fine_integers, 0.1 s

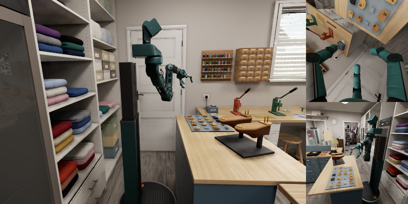R 369 357 1277, 43 41 -80, -90 20 -38, 74, tips 0 -63 152, 39 23 153, -24 14 152. Base. Camera 141 -1209 1433, -6 98 -21, 100 6 -2
36932,35682,127701,-16704,18649,275,7386,0,-6305,15248,3940,2275,15283,-2351,1358,15225,0,0,0

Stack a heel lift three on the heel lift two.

37701,33611,123392,-17597,19786,-254,7439,0,-6293,15255,3974,2290,15287,-2319,1358,15222,1,0,1
